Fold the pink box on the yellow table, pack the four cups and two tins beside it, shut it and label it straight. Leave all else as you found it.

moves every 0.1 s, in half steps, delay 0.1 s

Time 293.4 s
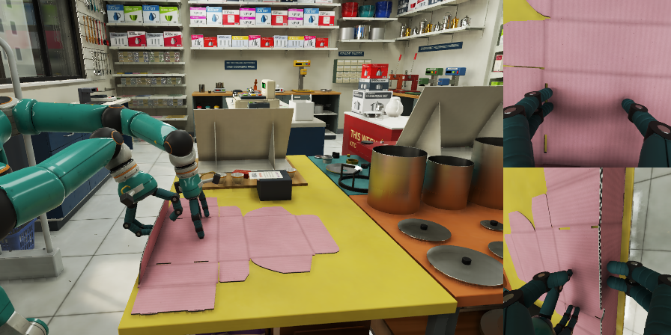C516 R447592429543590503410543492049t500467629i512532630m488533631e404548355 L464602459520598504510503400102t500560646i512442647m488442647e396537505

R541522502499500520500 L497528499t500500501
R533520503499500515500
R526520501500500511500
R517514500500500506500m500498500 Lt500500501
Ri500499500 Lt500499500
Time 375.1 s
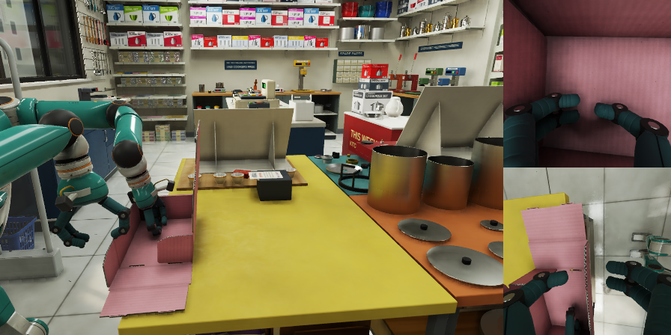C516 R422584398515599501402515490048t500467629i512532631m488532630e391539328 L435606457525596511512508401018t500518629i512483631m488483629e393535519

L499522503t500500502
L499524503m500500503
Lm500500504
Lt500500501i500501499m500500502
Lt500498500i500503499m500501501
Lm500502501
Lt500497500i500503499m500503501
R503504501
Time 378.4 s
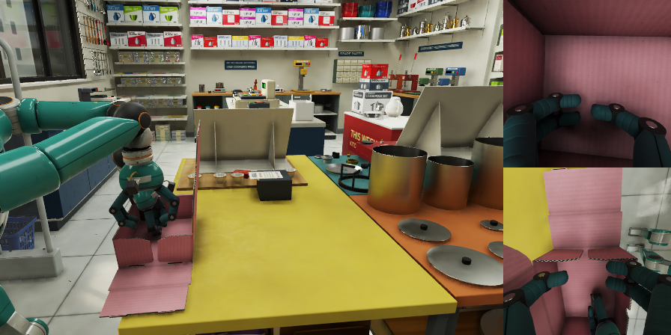C516 R441583412507600501401507487048t500467629i512532631m488532630e403540351 L436607457525596510512508401012t500513625i512484630m488485626e393535518

R449494399505500456500 Lt500504504i500499500
R457522403505502456500
R470554411506500457500
R482574415507500459500
R488582419505500460500e397490426
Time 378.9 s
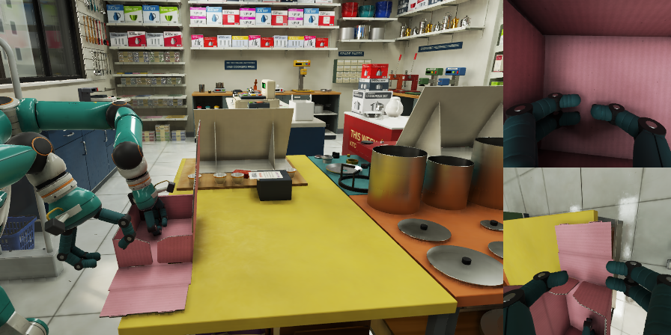C516 R431589386548588506413548489048t500467629i512532631m488532630e379539316 L436607457525596511512508401012t500513625i512484630m488484626e393535518

R491558446503498473500
R495522480 Li500501500
hold
R504502501500500500500
L497526503
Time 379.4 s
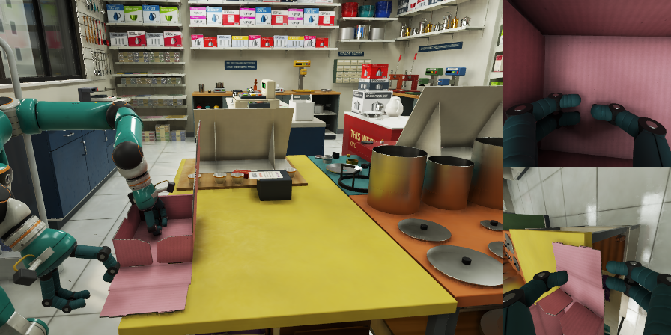C516 R429598377561579508422562490048t500467629i512532631m488532630e364537305 L436607457525596511512508401012t500513625i512484630m488485626e393536518

hold
R503520501 Li500499500
R504546499498502501500
R506562498
R510560499500502500500
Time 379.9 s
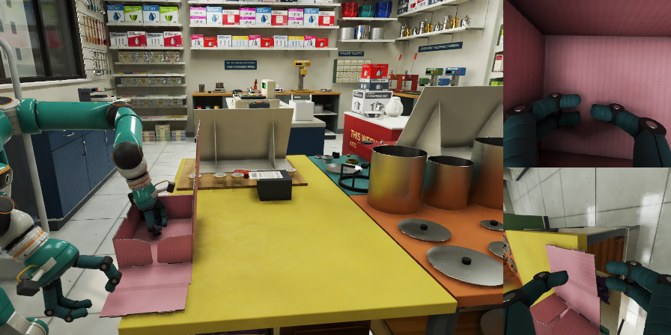C516 R429604376561579508422561490048t500467629i512532631m488532630e365541305 L436607457525596511512508401012t500513625i512484630m488485626e393536518

R522540501
R537514504 Li500501500
R547500507 Lt500503504
R547498507e522504515
R538482506
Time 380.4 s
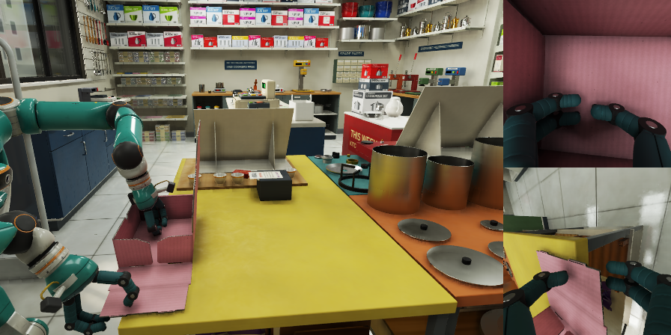C516 R437611377561579507422561491048t500467629i512532631m488532630e368548308 L436607457525596511512508401012t500513625i512484630m488485626e393536518

R524458502 Lt500504504
R513442502
R506434506 Li500499500
R502432512
R499432515
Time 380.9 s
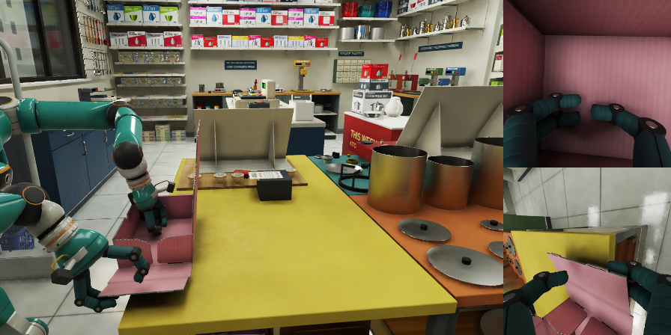C516 R442597379561579507422562491048t500467629i512532631m488533631e371543309 L436607457525596511512508401012t500513625i512484630m488484626e393535518

R499434522
R499438528e522476515
R498444535499500504500m500498500 Li500501500
R496448542500500506500
R497454552499500509500
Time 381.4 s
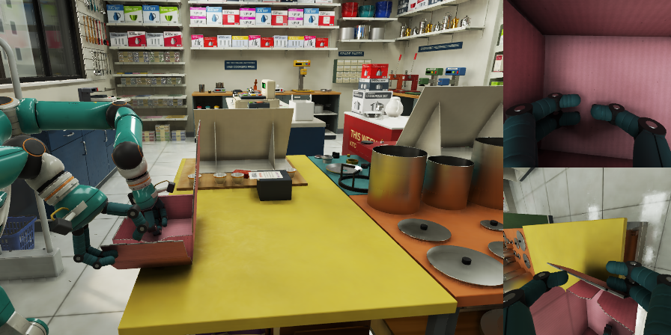C516 R441580386560580507421560491048t500467629i512532631m488533631e376537313 L436607457525596511512508401012t500513625i512484630m488484626e393535518

R497464558497500510500
R498478543498500507500m500498499
R500492517
Li500499500
R503502501
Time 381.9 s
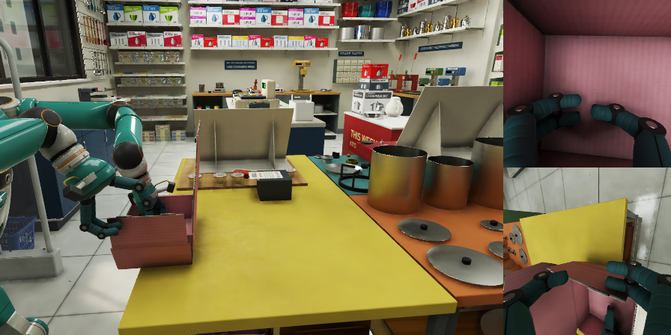C516 R440573396556583506418556490048t500467629i512532631m488531630e386537322 L436607457525596511512508401012t500513625i512485630m488485626e393535518

R503502503501500502500
R499506522500500513500
R494510549498500530500m500501500
R492520548493486539500m500501500 Li500501500
R492528526487466536500 Lt500503504
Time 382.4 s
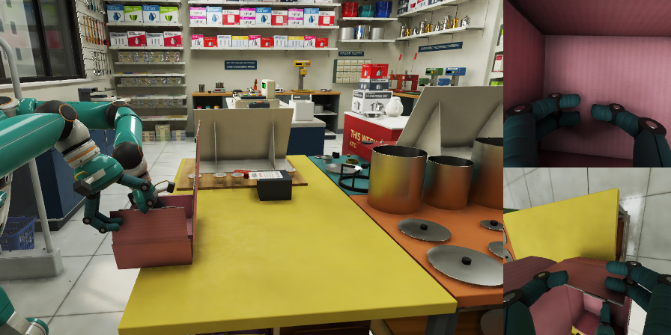C516 R438574403543590506411543488047t500467629i512532631m488531630e391537328 L436607457525596511512508401012t500513625i512484630m488485626e393535518

R495534504487452530500
R499534496487446524500m500501501
R506528494490444508500 Lt500504504
R512518492493440492500
R515514488496438482500 Li500499500
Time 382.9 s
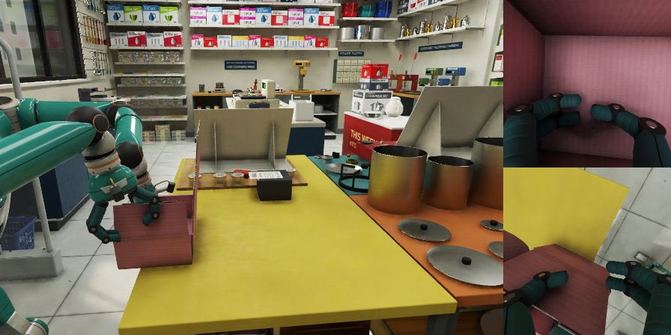C516 R437582403521597510421522443048t500467629i512532631m488532631e394539332 L436607457525596510512508401012t500513625i512485630m488484626e393535518

R516514490497438480500
R517512494494438479500
R516510498492440477500
R518510502492440477500
R519510506492438477500 Li500501500
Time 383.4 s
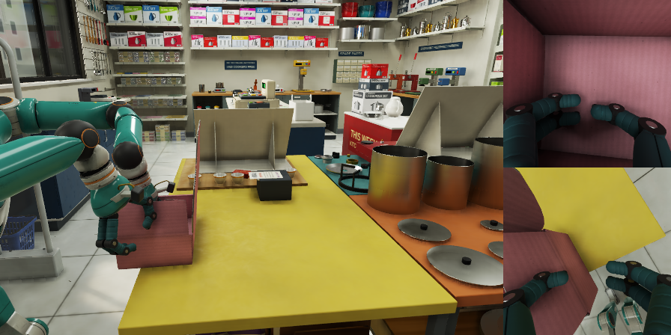C516 R441585401530593520471529409048t500467629i512532631m488532631e389540325 L436607457525596511512508401012t500513625i512484630m488484626e393535518

R520510508493442479500e492498488 Lt500503504
R519510510496446482500t500499500
R518512521506458487500
R519514529520472495500
R519516536523482500500t500498501 Lt500504504
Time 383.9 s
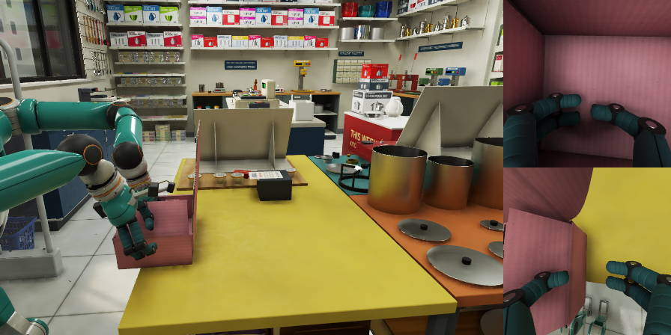C516 R446588405531588536521531407047t500468629i512532631m488532631e387542323 L436607457525596511512508401012t500513625i512485630m488484626e393536519

R516518539520490501500 Li500499500
R510516528513496502500t500497501
R507508513
hold
Rt500496502
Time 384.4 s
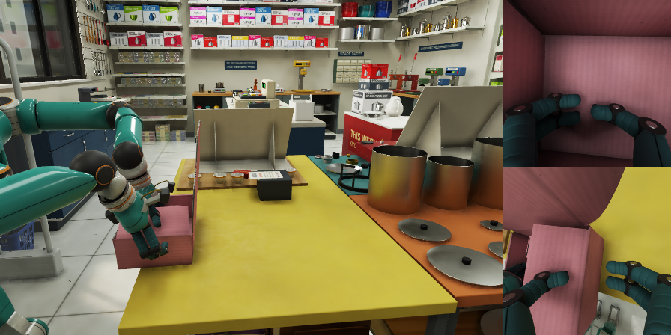C516 R448590412528582550527543414047t500468628i512532631m488532631e387547324 L436607457525596511512508401012t500513625i512484630m488484626e393536519

R501506504498500501500t500499502i500498500m500499500 Li500501500
R501510515492504501500t500500502m500498500
R503518531481508500500
R502522535474510499500
R502524529470512498500t500498503
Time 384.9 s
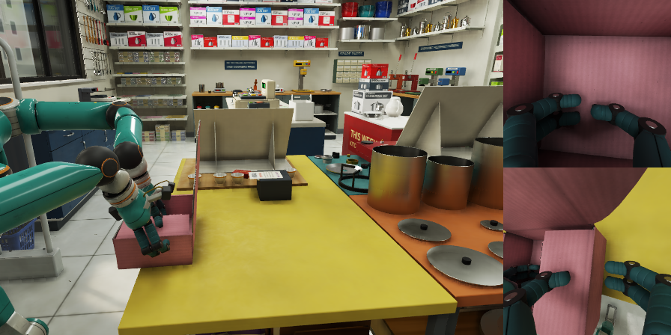C516 R449591415530586542525536410044t500470629i512530631m488530631e390547328 L436607457525596511512508401012t500513625i512485630m488484626e393536519

R502524518468514499500
R503524508468514501500 Li500499500
R500528500468512501500t500500501
R497532499468512501500t500499501i500499500m500499500
R499538498477510500500t500502499i500497499m500497499
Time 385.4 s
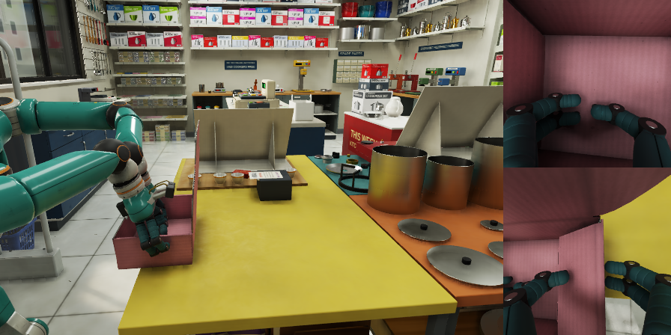C516 R448597418533593513515508401045t500468630i512530631m488530631e399546341 L436607457525596511512508401012t500513625i512484630m488485626e393536518

R504540499
R506532498m500497499
Rt500504499i500497500m500496500 Li500501500
hold
Rt500502499m500498500
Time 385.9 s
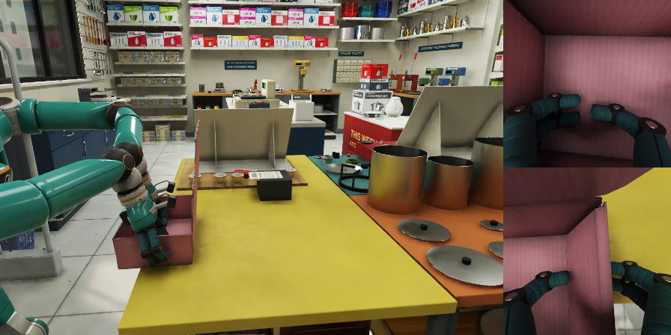C516 R448604418534594505512501401041t500469629i512528630m488527630e401548346 L436607457525596511512508401012t500513625i512484630m488485626e393536519

Rt500501500
hold
R501504497t500505499i500496499m500495499 Li500499500
R502506495t500506498i500495498m500495498
R503508490t500508497i500494498m500494498
R505506490498500501500t500507498i500495499m500494499
